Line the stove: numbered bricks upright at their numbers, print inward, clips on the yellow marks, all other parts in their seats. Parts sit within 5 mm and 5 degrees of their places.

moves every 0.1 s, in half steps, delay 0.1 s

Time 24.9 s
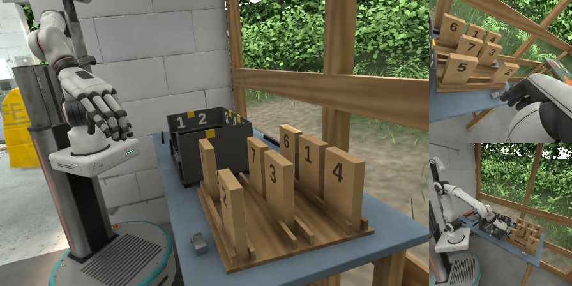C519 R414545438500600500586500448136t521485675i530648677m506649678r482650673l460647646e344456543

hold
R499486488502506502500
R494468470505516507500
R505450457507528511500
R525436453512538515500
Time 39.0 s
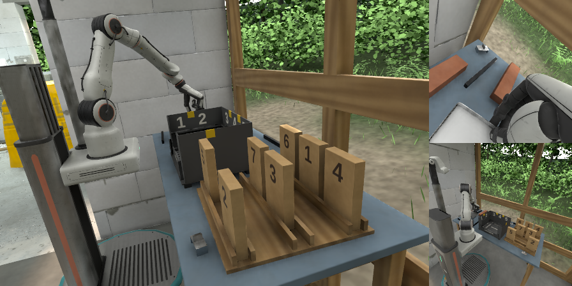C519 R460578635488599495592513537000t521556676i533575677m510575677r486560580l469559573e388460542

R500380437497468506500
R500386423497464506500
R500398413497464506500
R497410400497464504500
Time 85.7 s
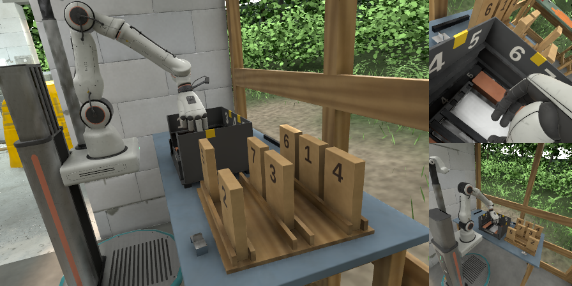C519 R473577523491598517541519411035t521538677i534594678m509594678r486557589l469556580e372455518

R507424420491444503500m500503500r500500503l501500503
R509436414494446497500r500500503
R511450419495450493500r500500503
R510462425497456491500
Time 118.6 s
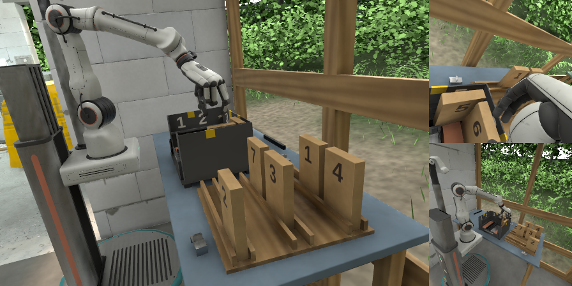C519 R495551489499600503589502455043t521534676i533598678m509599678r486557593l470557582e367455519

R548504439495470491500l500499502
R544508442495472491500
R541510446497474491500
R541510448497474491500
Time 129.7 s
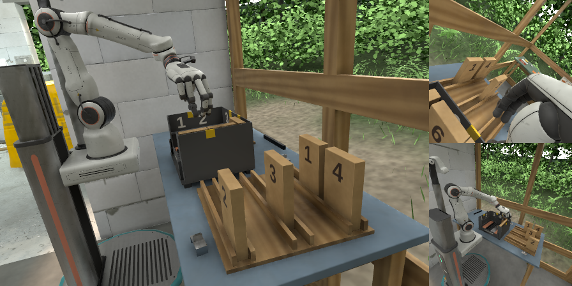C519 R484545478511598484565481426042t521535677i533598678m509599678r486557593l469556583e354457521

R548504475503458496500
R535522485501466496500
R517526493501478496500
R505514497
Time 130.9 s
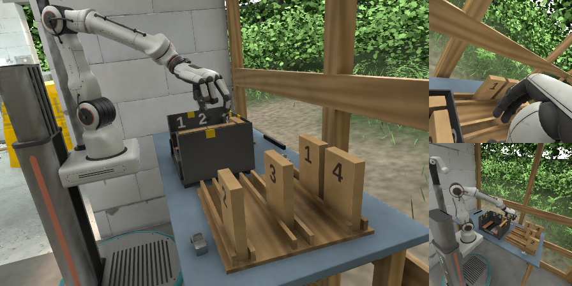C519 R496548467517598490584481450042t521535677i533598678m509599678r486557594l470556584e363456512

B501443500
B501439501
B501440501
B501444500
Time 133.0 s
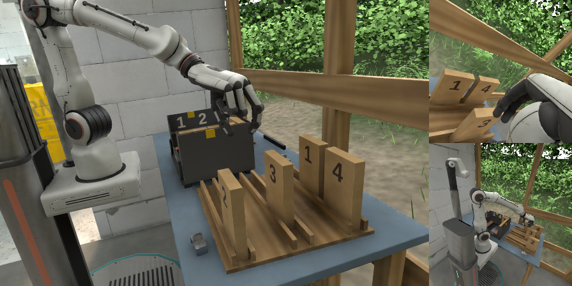C519 R512549419517598492589482457042t521535677i533598678m509599678r486557594l470556584e380455468

R521502481500482500500
R523500483500478500500
R527502484500476502500
R532504489502472502500
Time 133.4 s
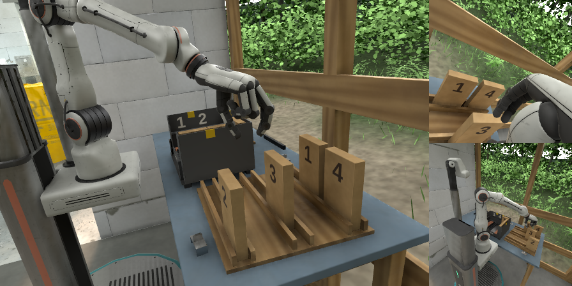C519 R517549415516598495594483472042t521535677i533598678m509599678r486557594l470556584e388455464

R538506490502468502500
R542512489502464500500
R547520487502458500500
R546526481502456498500
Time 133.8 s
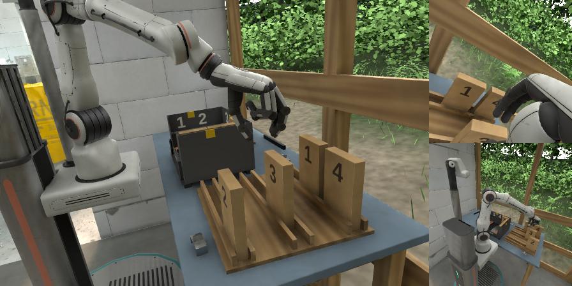C519 R526552412515599500599485496042t521535677i533598678m509599678r486557594l470556584e402457456

R532528475501462496500
R514526474501474496500
R502514486500488498500
hold
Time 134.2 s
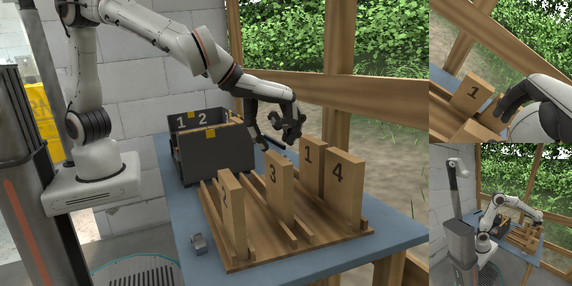C519 R532558407515599504597484521042t521535677i533598678m509599678r486557594l470556584e413460448

hold
hold
hold
hold
hold
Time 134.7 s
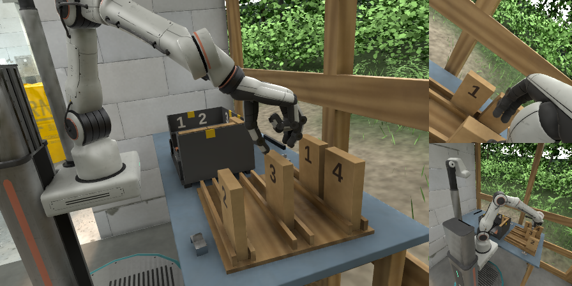C519 R532558407516599504597484521042t521535677i533598678m509599678r486557594l470556584e412460448

hold
R497514506500498500500
R497532508
R497540506
R500536502t500503500i501497500m500496500
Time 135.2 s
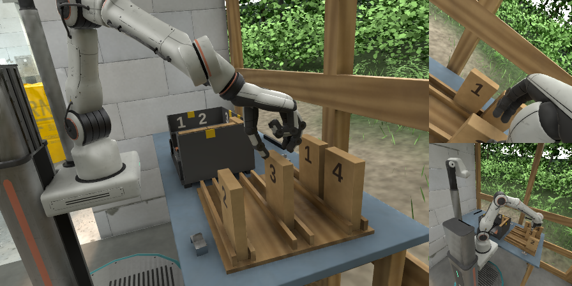C519 R532564408515599504596484522042t521535677i533598678m509599678r486557594l470556584e414461447

R500528500t500506500i501495500m500494500
R500520502i500494500m500494500
R500508502t500505500i500494500m500494500
Rt500504500i500494500m500494500
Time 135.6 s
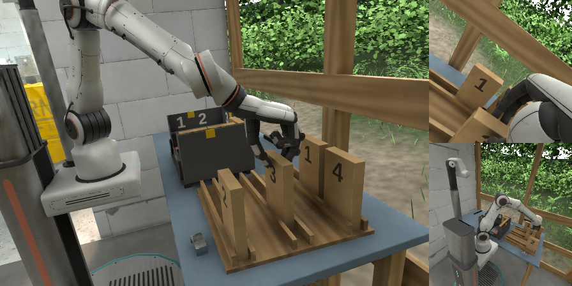C519 R532568408515599504596484522030t521541677i534592678m509592679r486557594l470556584e416462445

Rt500504500i500499500m500498499
Rt500506498i499497499m499496498r500500499
Rt502519494i498491497m499491496r500500496l500500497
Rt503530490i498484495m499484494l501500496
R498496500t503533488i498482494m499483493r500500496l501501496
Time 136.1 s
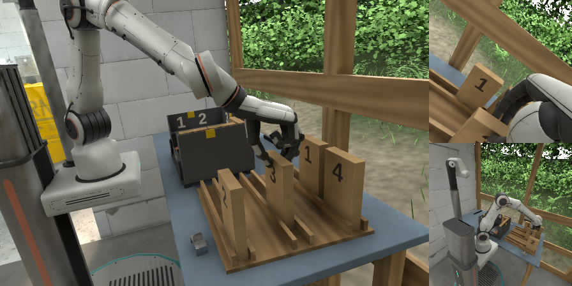C519 R532568409515599504596484522025t521544676i533590678m509590678r486557592l470556582e416462445

R498484500m499483493r500500496l501501496
R498470502t503533488m499483493r500501496
R498450502r500501496l500501497
R497432508r500501496l500501497
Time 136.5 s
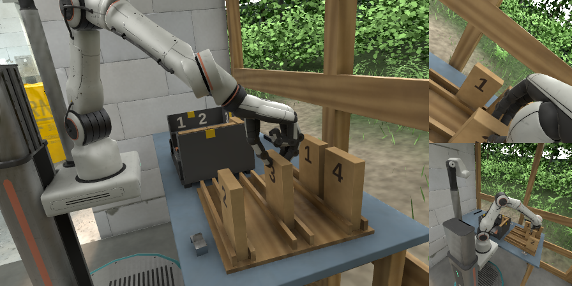C519 R532566409515599504596485522024t521543676i534588678m509589678r486557587l470557578e414461447

R484406534
R473390565r500501496l500501497
R466386586
R465396592
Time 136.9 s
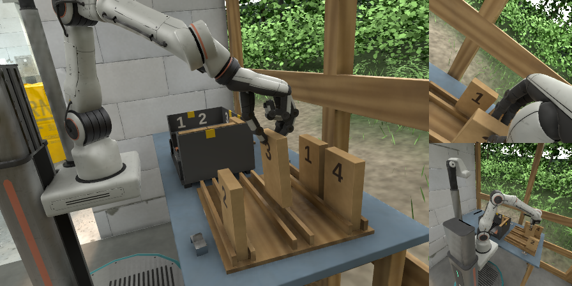C519 R529547418516599504596484521024t521543677i534588678m509588678r486558582l469559574e401456457

R464402596r499502498l500501499
R461406601
R460412607
R460420611
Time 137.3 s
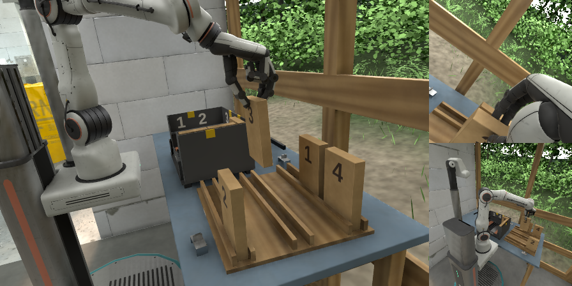C519 R521528439516599503596484521024t521543677i534588678m509588678r485560580l469560573e384455466

R459430615
R458440619
R458450621
R457458625
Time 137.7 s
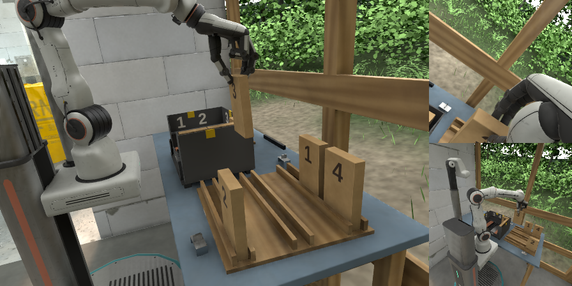C519 R513515465516599503596484521024t521543677i534588678m509588678r485560580l468560573e368457467

R459470627
R459478627502498498500
R459492627502496498500
R459504627502496498500
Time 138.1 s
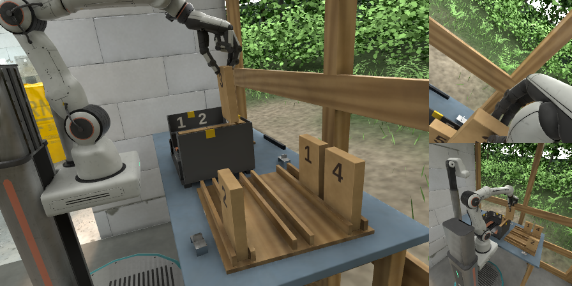C519 R504511493517599502596483522024t521543677i534588678m509588678r485560580l468560573e361459458

R464522624504496499500
R466536620505496497500
R469552617
R472562613502496498500
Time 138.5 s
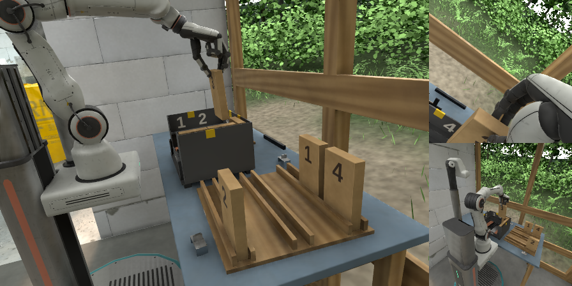C519 R496518520518598503595481523024t521543677i534588678m509588678r485560580l468560573e367458451

R475570607502494498500
R475578601504496499500
R478584598504498499500
R479586592
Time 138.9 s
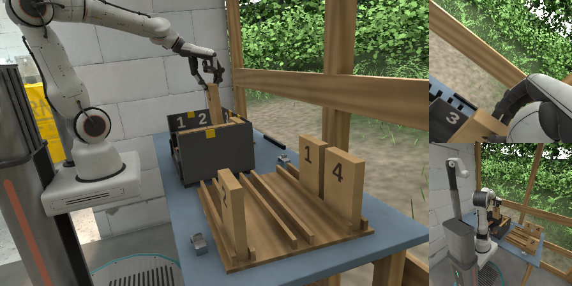C519 R491536544520598504595480525024t521543677i534588678m509588678r485560580l468560573e380456456

R485568570
R491544545
R495516517
R498500500
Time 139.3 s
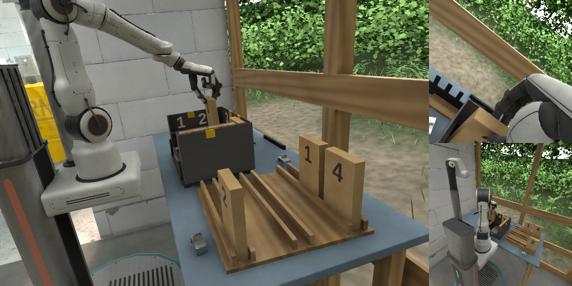C519 R488550558520598505594480526024t521543677i534588678m509588678r485560580l468560573e388455465

hold
R501492496
R504492499
R524490500500500502500
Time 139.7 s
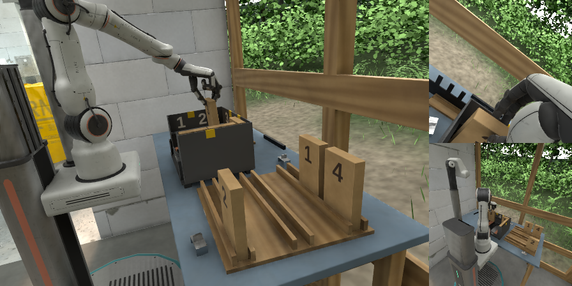C519 R488550558520598505594480526024t521543677i534588678m509588678r485560580l468560573e388455465

R544492501497502504500
R548498504499502504500
R536506506
R518512503
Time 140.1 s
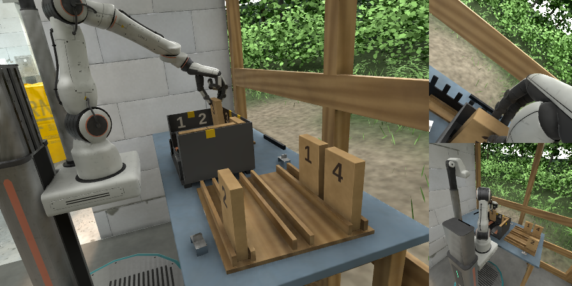C519 R497552559516599504595483525024t521543677i534588678m509588678r485560580l468560573e394455471

R504518501
R493516495500500498500
R491512494
R492516501
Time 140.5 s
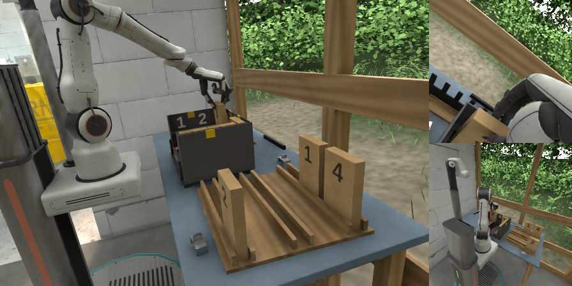C519 R498557560517599504595483525024t521543677i534588678m509588678r485560580l468560573e395456473

R495524505
R497524506
R499518504
R498508500
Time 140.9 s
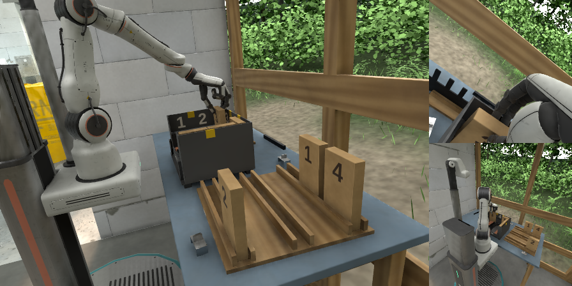C519 R498564561517599504595483525024t521543677i534588678m509588678r485560580l468560573e398456477

Rt503535487m499486494r500501499
hold
hold
R497500495t502518495i498492498m500493497
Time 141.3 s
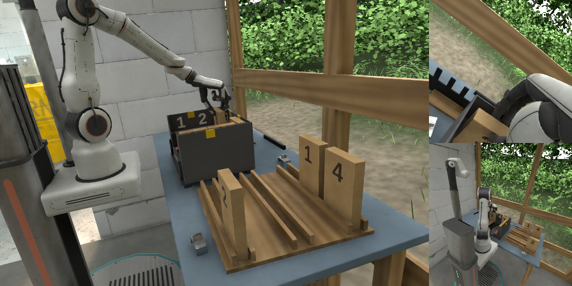C519 R498565562517598504595482525024t521542677i534588678m508588678r486561579l468560573e398456477

R495500495t501500500i500499500m501500500r500499500
R495498495t500499500i500501500m500501500
Rt500498500i500501500m500501500
R497492495t500498500i500501499m499502499
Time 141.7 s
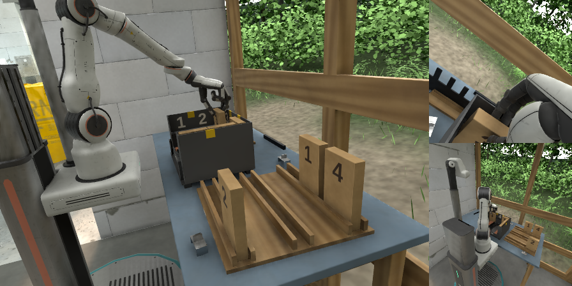C519 R497564561518598504595482525028t521541677i534591678m509590679r486560580l468560573e397456476

R497488495t500497500i500501499m500502499
R500480498t500497500i500503499m500504499r500499505l501497503
R504474499i500504500l500498504
R506464499i500502500m500502500r500496506l501497507
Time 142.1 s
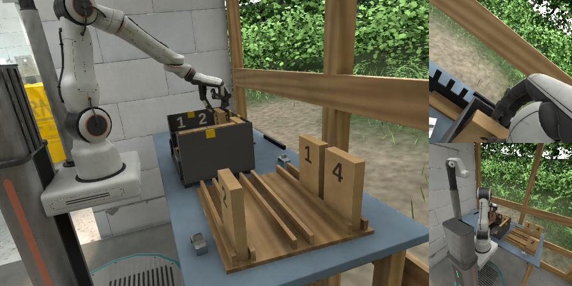C519 R497561561517598504595482525035t521538677i534594678m509595678r486559584l469558575e396456475

R512458500t500504500i500498501m500497500r500499510l501498509
R552460506t500505500i500496500m500495500
R593472511i500496500
R613506512499500504500t501508498i499497499m500497499r500500501l501500500
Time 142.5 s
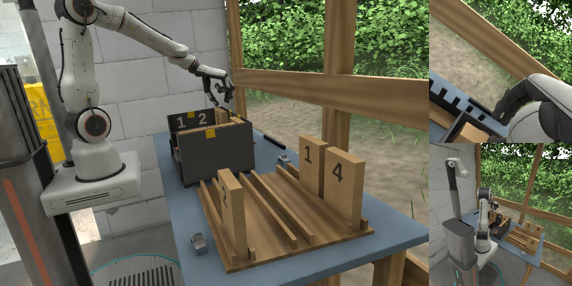C519 R508553563517599504595483525027t521542677i534591678m509591678r486557593l469556584e400457478

R614538510499500508500t500501500i500499500m500499500r500500501l501500500
R606564507498500510500t500505499i499498500m500497499r500500499l501500499
R598578506498500510500t500509498i499495499m500495499r500500496l500500496
R590588507498500510500t500497500i500500501m500501500r500500501l500500501
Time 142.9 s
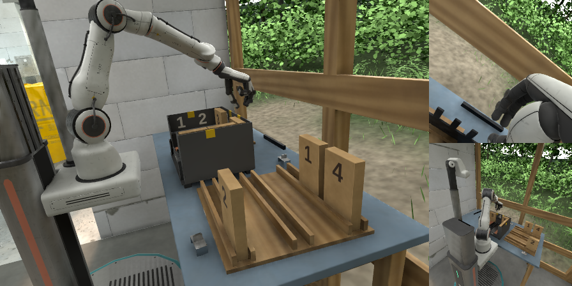C519 R531565565507600501596492526017t522549675i533588677m509587677r486557592l470556583e420465491

R586592506498500510500t500494501m500503501r500500502
R582594505499500506500i501503501
R582594507499500504500
R582592509
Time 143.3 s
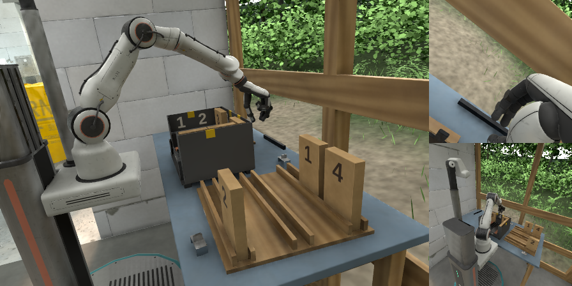C519 R549586567499600499596501527025t522543676i534590678m509590678r486557594l470556585e440481500

R577588511
R565568511
R548542514
R525518508
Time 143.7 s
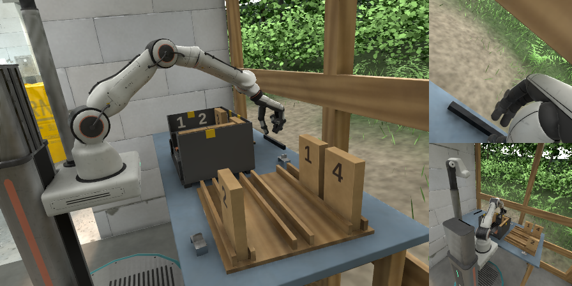C519 R564601570499600499596501527026t522543676i534590678m509590678r486557594l470556585e452498505

hold
R500498498
hold
hold
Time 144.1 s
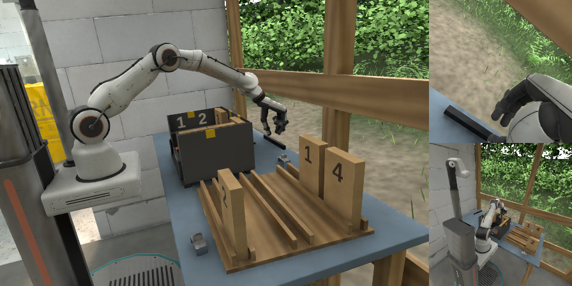C519 R565602571500600500596500526026t522543676i534590678m509590678r486557594l470556585e452499506

hold
hold
R498496498
R499496496
hold
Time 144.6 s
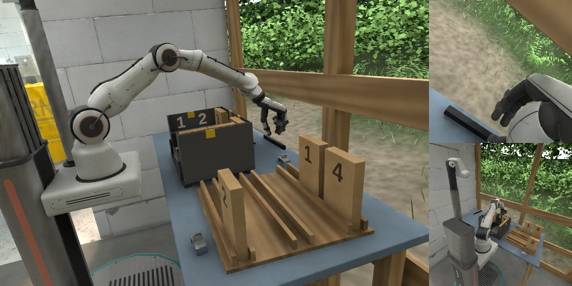C519 R565602571500600500596500526026t522543676i534590678m509590678r486557594l470556585e452499506

hold
hold
R496512497502500500500
R496526499
R496536497
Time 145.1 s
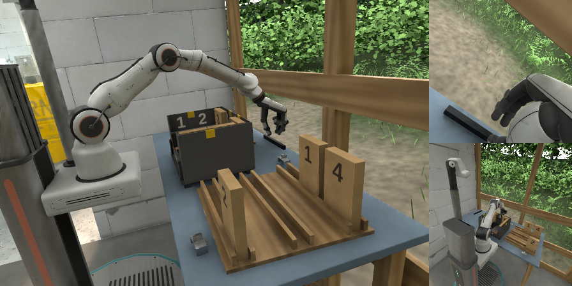C519 R565604570500600500596500526026t522543676i534590678m509590678r486557594l470556585e453500506

R498534498t500502500i500496499m500498500
R498528498t500504500i500494499m500495500
R498520498i500494500
Rt500503500i500496500m500495500
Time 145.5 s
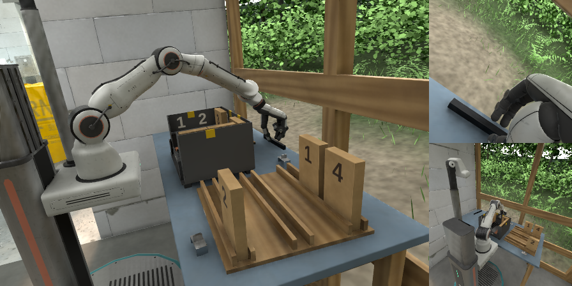C519 R564611571500600500596500526019t522546676i534586678m509587678r486557594l470556585e454502507

R498500498t500503500i500496500m500495500
Rt500503500i500499500m500495500
Rt500503500m501500500
Rt500499500i499499500m500499500
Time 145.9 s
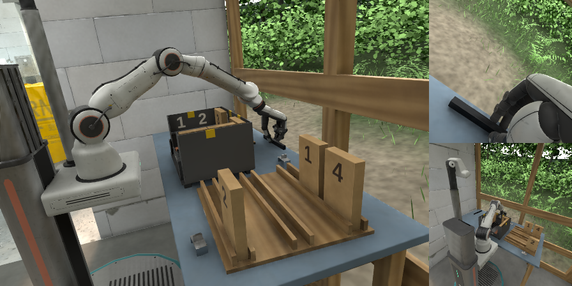C519 R564612571500600500596500526012t522549676i534583678m509582678r486557594l470556585e454503507

Rt501511497i498493498m500494497r500500498l500500498
R496494497t502523492i498487496m499487494r500500496l501500496
R491476492t503532487i497484494m499483492r500500496
R482452487r500500496l501501496
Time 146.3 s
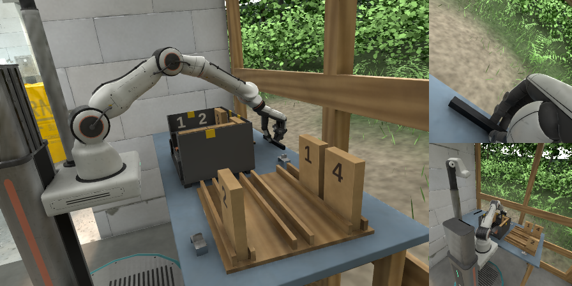C519 R563611570500600500596500526008t522551676i534581678m509581678r486557590l470556581e454501506

R469412481t503532487i497484493r500500496l501501496
R454384472m498484492r500500496
R444372469r500501496l500501497
R439376466i497484494r500501496l500501497
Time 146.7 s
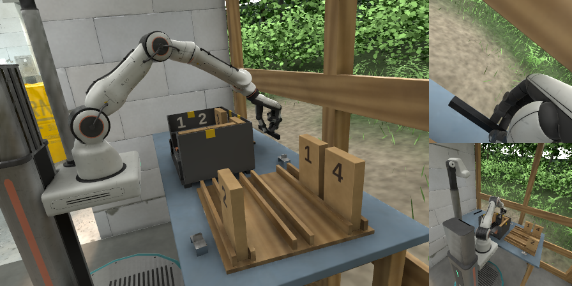C519 R554590565501600501596499526008t522552676i534581678m509581678r486557585l470557577e443483500

R435386465500502502500
R427392464499504504500r499501496l500501497
R417398462497518508500
R409406459496534512500
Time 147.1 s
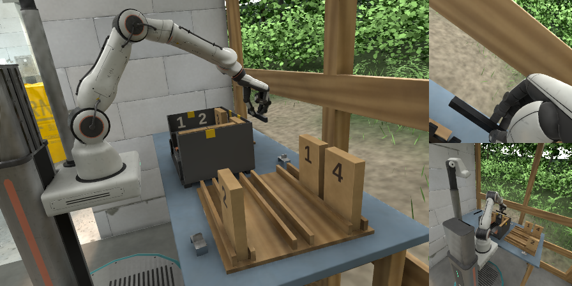C519 R539567557500600501598500520008t522552676i534581678m508581678r486558581l469558573e426468490

R402418456498544514500r500502499l500501499
R396432455498548514500
R390448454498550514500
R384460453499552516500r499502499
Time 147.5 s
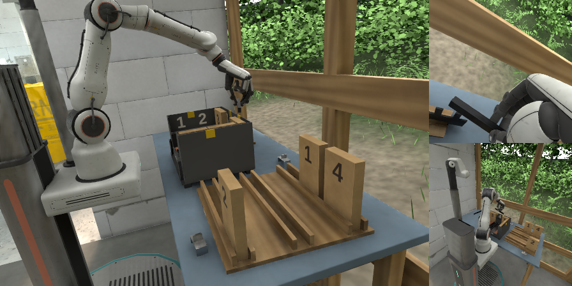C519 R516553548493600503599507485008t522552676i534581678m508581678r486560580l469559572e409459483

R380474452501554516500
R380486450501554516500
R381502448502554514500
R385520445504554515500
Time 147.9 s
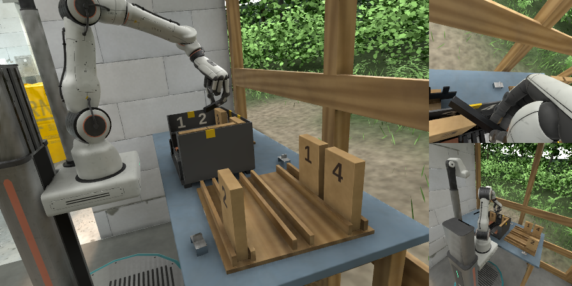C519 R490551538487599511583517447008t522552676i534581678m508581678r485561579l469560572e396456473

R400546439506554515500
R419572434508554513500
R454596436508552511500
R483612441506552511500
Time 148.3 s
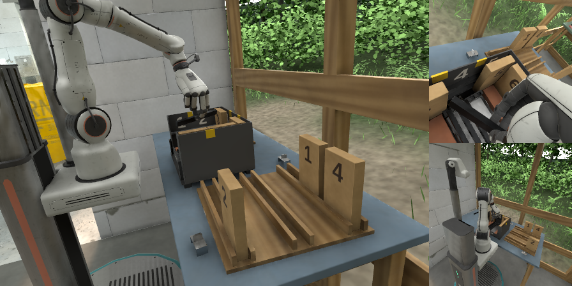C519 R473566526487596524554527420008t522552676i534581678m508581678r485561579l469560572e390455467

R510618449507548509500
R525610459507540505500
R525582470506528503500
R519548481502516502500
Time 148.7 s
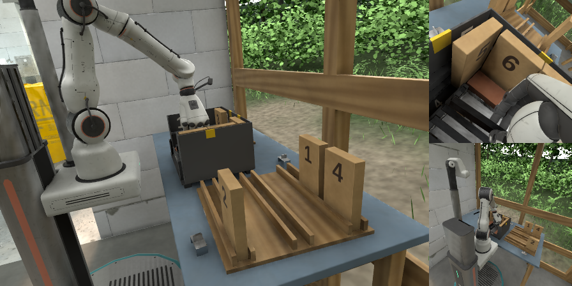C519 R477590517491594532527534410008t522552676i534581678m508581678r485561579l469560572e402457475

R509518491500506500500
hold
R498494498
hold
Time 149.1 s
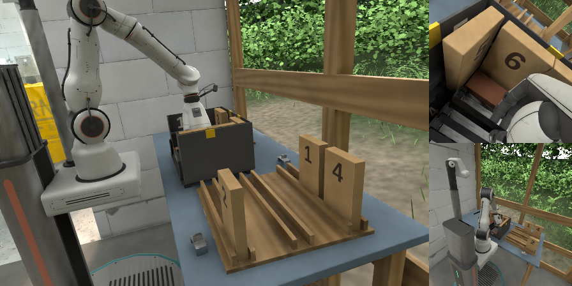C519 R478593517492594533524534409008t522552676i534581678m508581678r485561579l469560572e404457477

R498498498
R498506498500498498500
R498512500501496494500
R498512500
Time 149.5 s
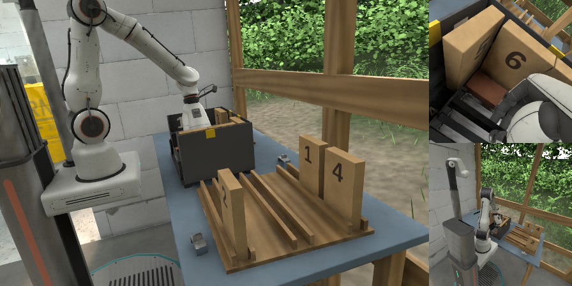C519 R478595517493594533526533409008t522552676i534581678m508581678r485561579l469560572e404457477

R498510498
R499506492
R502500490498500500500
R501498496494500499500
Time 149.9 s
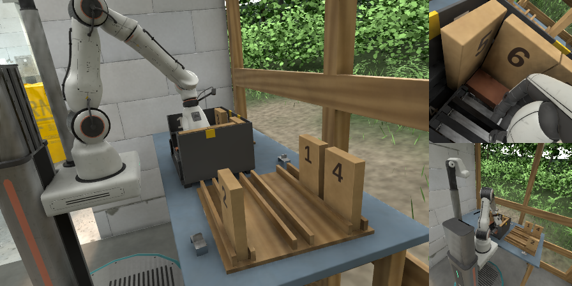C519 R478597516494594532527533409008t522552676i534581678m508580678r485561579l469560572e405458477

R498500502488500496500
R497502504487500496500
R497502504487500496500
hold
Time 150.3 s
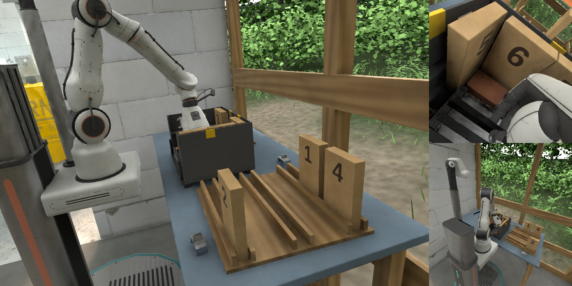C519 R478597517496597524528524407008t522551676i534581678m508580678r485561579l469560572e407459481

R498498500
hold
Rt502531487
R500498498t501524491i498487495m500488494
Rt500508498i499496499m500496499
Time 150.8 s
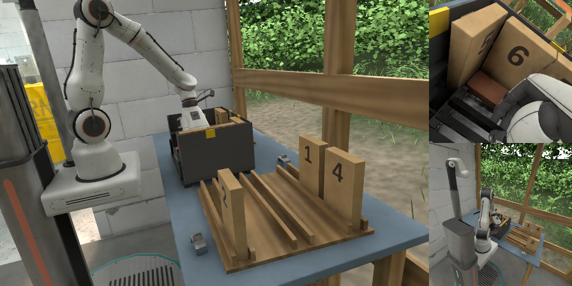C519 R478598517496597523528523407008t522551676i534581678m509580678r485561579l469560572e407459482

R498496498500500500500t500499500i500501500m500501500
Rt500499500i500501500m499501500
R498494498t500499500i500502500m499502500
R501490496t500498500i500502500m500502500
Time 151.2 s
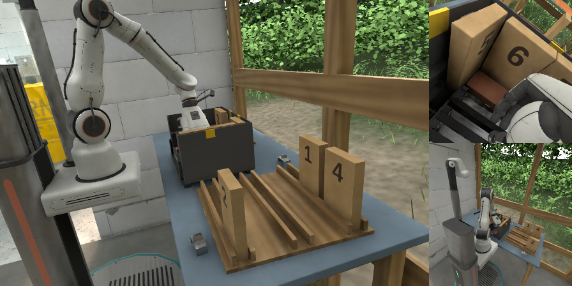C519 R478597517496597522528523407012t522549676i534583678m508582678r485561579l469560572e407459481

R501482494t500497500i500503500m500503500
R501470492
R501454494500498500500t500498500i500503500m500503500r500499502l500499502
R510420504498490500500t500493500i500507500m500508500r500500505l501497507
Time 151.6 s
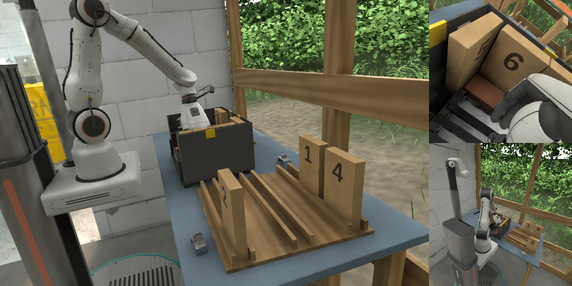C519 R478591516496597523528523407018t522546676i534586678m508586678r485561580l468559573e403457478

R520392511494480499500t500488500i500512500m501513500r501498505l500498505
R538380502492472499500r501497509l501498507
R552386482492470497500i500506500r500498507l501499506
R566398456492470497500r499501505
